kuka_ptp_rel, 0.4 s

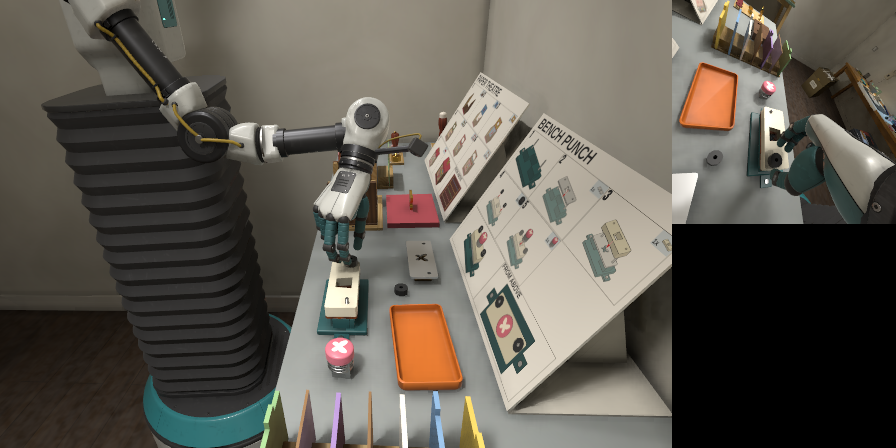R joints 26 7 67 -27 -110 113, 437 -391 84, 0 0 -100, -54 -84 0, 34, tips 15 23 124, 24 71 126, 6 71 125, -10 40 66, -22 39 59. Torso joints 451. Base. Camera 439 -999 460, -3 88 -47, 100 0 -7

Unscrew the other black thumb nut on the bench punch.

PTP_REL {A1 0.10, A2 -0.19, A3 -2.19, A4 0.08, A5 1.45, A6 1.36}
GRIP(26.1)
SET_thumb({thumb_x -0.1, thumb_y 2.9, thumb_z -0.8})
SET_index({index_x 0.1, index_y -5.1, index_z 0.2})
SET_middle({middle_x 0.0, middle_y -5.3, middle_z -0.7})
